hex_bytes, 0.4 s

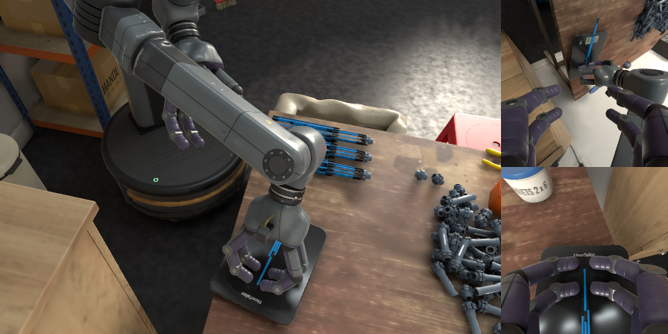R 20 730 306, -24 83 -50, -90 0 43, 15, tips 22 -17 156, 22 17 156, -22 18 155, -22 -18 155. L -74 558 524, 26 55 -79, 77 -61 -17, 79, tips 22 49 176, 22 -49 176, -22 -49 176, -22 49 176. Camera 760, 1 78 62, 100 -1 0

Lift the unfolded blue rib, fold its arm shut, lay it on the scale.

8617FC77A800800800D898007B47FC8008588018008518038007B38008008008008008008007A2800800800800800800800800800800800800
